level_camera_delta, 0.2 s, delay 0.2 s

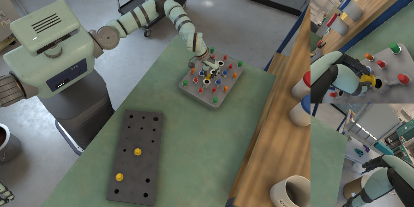R -374 573 115, 0 100 0, 51 0 -86, 81, tips 13 -10 103, 18 89 104, 3 90 105. L 256 801 628, -1 100 0, -99 -1 17, 11, tips 12 -27 104, 20 -49 105, 5 -51 105. Base. Camera 908, 1 86 51, 100 -1 0

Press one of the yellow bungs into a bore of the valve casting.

R500500500500500500500t500500500 L499501499500500500489t500492498i499504498m500504498 B500500500
